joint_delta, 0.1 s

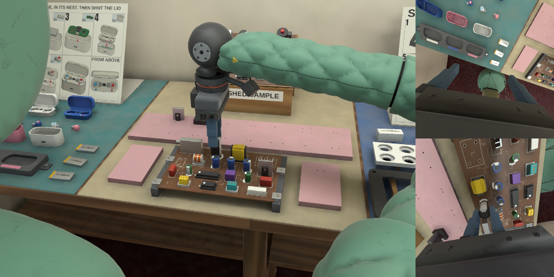R joints 90 42 -84 114 -88 96 -11, 695 -118 895, 0 0 -100, -99 12 0, 23. L joints 92 54 -64 111 102 -115 60, 679 294 1086, 0 0 -100, 0 -100 0, 110. Torso joints 505. Camera -57 -213 1350, 85 12 -52, 12 -99 -4

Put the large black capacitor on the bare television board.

R496501498500496497500477
